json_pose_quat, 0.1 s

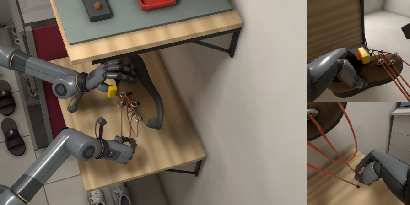R 646 -156 90, 48 64 -60, 62 -73 -29, 0, tips 15 38 123, 24 53 124, 6 45 63, -14 42 57. L 674 -61 276, 87 -46 -17, -17 4 -98, 58, tips 17 -9 124, 27 -81 125, 6 -85 125, -16 -88 121. Camera 323 -1005 1558, 25 53 -81, 93 -36 5
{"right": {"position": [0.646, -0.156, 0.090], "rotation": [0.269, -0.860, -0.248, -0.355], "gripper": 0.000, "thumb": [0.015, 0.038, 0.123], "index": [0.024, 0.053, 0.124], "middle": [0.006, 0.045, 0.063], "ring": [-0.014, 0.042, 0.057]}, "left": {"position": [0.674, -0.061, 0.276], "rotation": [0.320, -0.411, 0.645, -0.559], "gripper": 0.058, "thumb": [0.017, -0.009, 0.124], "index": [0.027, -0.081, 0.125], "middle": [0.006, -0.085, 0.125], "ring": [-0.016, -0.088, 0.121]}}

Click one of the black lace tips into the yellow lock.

{"right": {"position": [0.645, -0.155, 0.092], "rotation": [0.270, -0.858, -0.253, -0.358], "thumb": [0.020, 0.051, 0.118], "index": [0.023, 0.039, 0.118], "ring": [-0.013, 0.042, 0.058]}, "left": {"position": [0.673, -0.061, 0.277], "rotation": [0.321, -0.411, 0.642, -0.562], "gripper": 0.043, "thumb": [0.023, -0.060, 0.108], "index": [0.027, -0.054, 0.119], "middle": [0.006, -0.071, 0.122], "ring": [-0.022, -0.082, 0.121]}}
